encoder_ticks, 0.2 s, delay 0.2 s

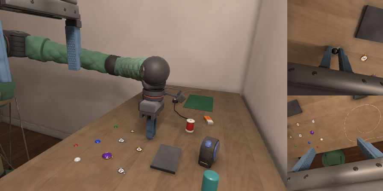R joints 87 38 -62 88 86 -116 49, 855 -237 262, 0 0 -100, 0 -100 0, 110. L joints 79 24 -75 76 77 -97 50, 930 70 15, 0 0 -100, 0 -100 0, 19. Torso joints 523. Camera 1090 -427 301, -35 89 -29, 93 37 4
3034,2480,1344,3053,3023,732,2600,110,2943,2319,1191,2911,2924,948,2616,19,523

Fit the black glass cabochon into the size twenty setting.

3034,2480,1344,3053,3023,732,2600,110,2945,2319,1192,2911,2925,945,2616,34,523
